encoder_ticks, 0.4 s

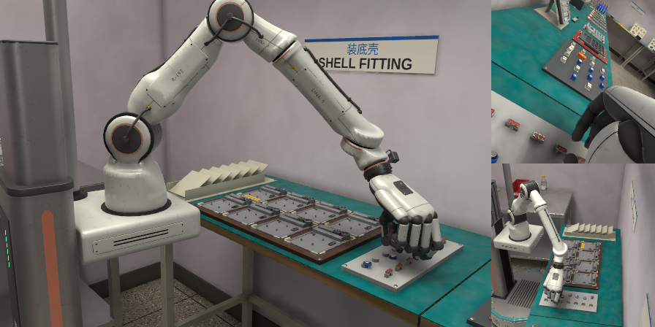R joints 38 34 102 -70 39 90, 515 -471 23, 0 -1 -100, 1 -100 1, 10, tips 24 44 154, 25 89 156, 9 62 106, -14 57 94, -30 55 85. Torso joints 484. Base. Camera -341 -998 456, 58 78 -23, 81 -59 2
2479,2440,3203,1256,2489,3073,10,24,44,154,25,89,156,9,62,106,-14,57,94,-30,55,85,484,0,0,2048

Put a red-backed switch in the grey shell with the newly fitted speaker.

2474,2470,3176,1265,2492,3068,1,24,50,154,26,82,157,9,62,106,-14,57,94,-29,55,85,484,0,0,2048
